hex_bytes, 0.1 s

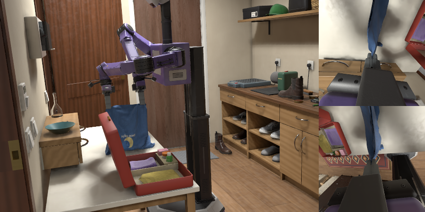R -124 364 1931, 8 95 -30, -23 31 92, 3. L -314 364 1880, 3 99 -14, 24 -14 -96, 4. Base. Camera 619, -1 20 98, 100 7 0

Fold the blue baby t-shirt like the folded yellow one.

8358AD85D800800800F9B7D076787C80E80A7FEF8C800800800
